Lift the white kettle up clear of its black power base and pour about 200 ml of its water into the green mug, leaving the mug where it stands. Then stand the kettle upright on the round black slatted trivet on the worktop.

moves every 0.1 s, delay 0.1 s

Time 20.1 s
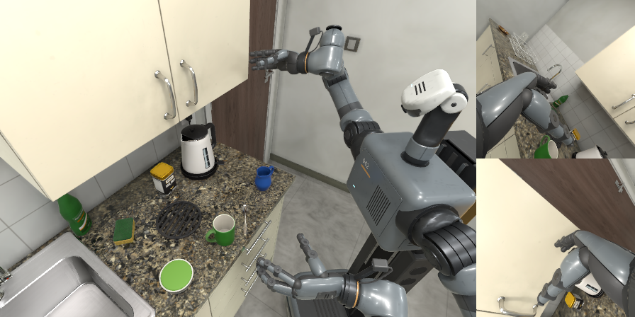C541 R515578457401510487490519598096t517487622i529606624m506607625r482607621e601613503 L524637324445502583583499555096t517513622i529394624m506393625r482393621e644679271

hold
Rt507504501i500503499m500501500
Rt537526501i501512494m500509498r500504499
Rt558556488i503527483m500525493r499513495
Rt552582468i504532476m500533487r497528485
Rt514590453i503525480m500531484r497531480
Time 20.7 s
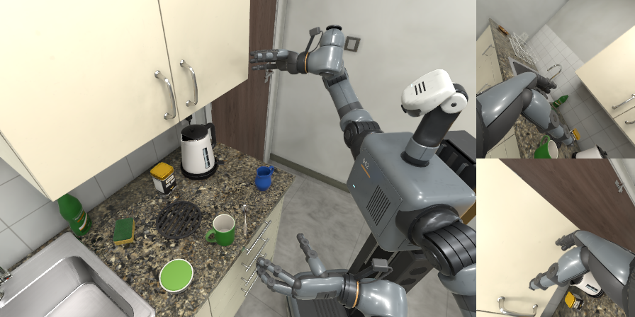C541 R515578457401510487490519598091t551509623i530615619m506617623r482611620e601613503 L524637324445502583583499555096t517513622i529394624m506393625r482393621e644679271

Rt485567461i502513488m500522484
Rt481533481i501506494m500510492r499508493
R500500500t490509496i500498501m500501499
Rt497494508i495454517m500469518r501487510
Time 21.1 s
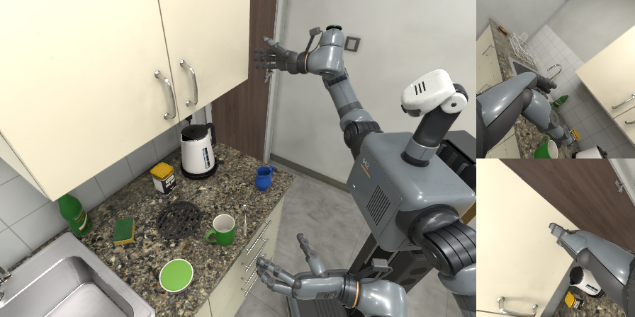C541 R515578457401510488490519598029t566598576i533638602m506650605r478641601e601613503 L524637324445502583583499555096t517513622i529394624m506393625r482393621e644679271

Rt494483517i492412499m500415512r505445520
Rt483473522i493413463m500396471r508405495
Rt477472520i497448449m500424443r507413454
Rt480483509m500470448r503450440
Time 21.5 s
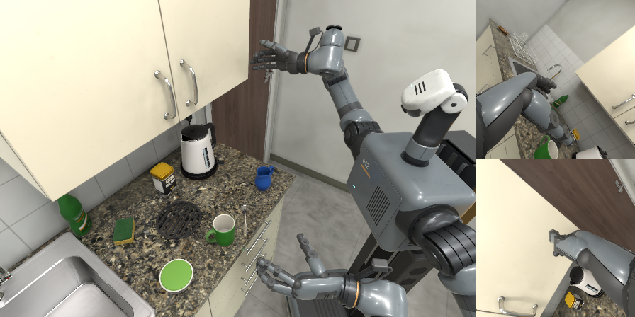C541 R515578457401510487490519598000t559585591i525556604m506570618r484587621e601613503 L524637324445503583583499555096t517513622i529394624m506393625r482393621e644679271

Rt489490504m500497476
Rt495497500
Ri500499497m500499499r500499497
Rt491491514i500497503m500501509r500501509
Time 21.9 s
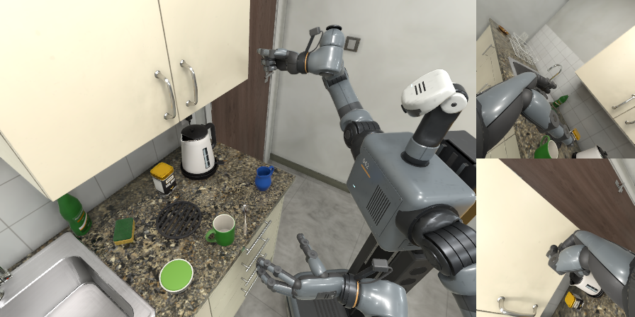C541 R515578457401510487490519598000t540567601i525542569m506540566r487537562e601613503 L524637324445502583583499555096t517513622i529394624m506393625r482393621e644679271

Rt489475520r500501509
Rt487470517m500502510r500501510
Rt487469511i500497503m500501508r500502509
Rt491457506i500498504m500500507r500501508
